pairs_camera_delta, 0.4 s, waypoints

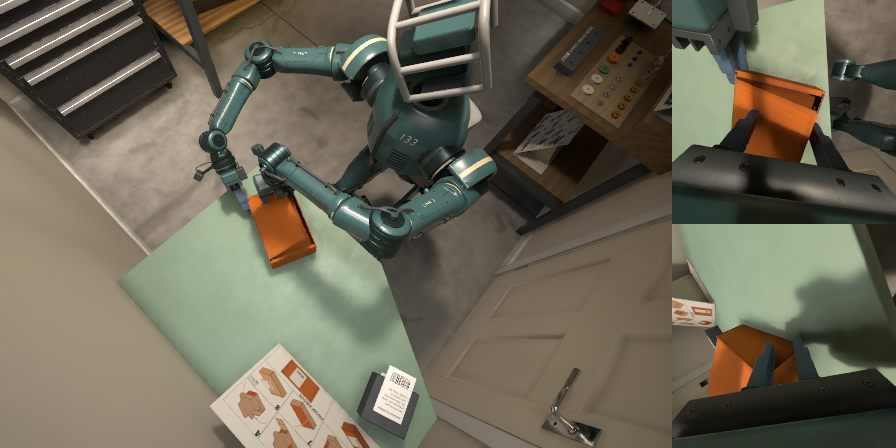R -284 -58 1006, 31 84 44, -33 -33 88, 26. L -169 -83 932, -15 30 94, 91 -33 25, 70. Base. Camera 981, 8 -34 -94

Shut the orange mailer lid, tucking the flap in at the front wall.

R: position x=+0 y=+0 z=+1 rotation rx=+0.1 ry=+0.0 rz=-0.2 | L: position x=+6 y=+5 z=+20 rotation rx=-3.9 ry=-9.4 rz=+2.2 grip=-1 | base forward=+0 left=+0 turn_left=+0.0
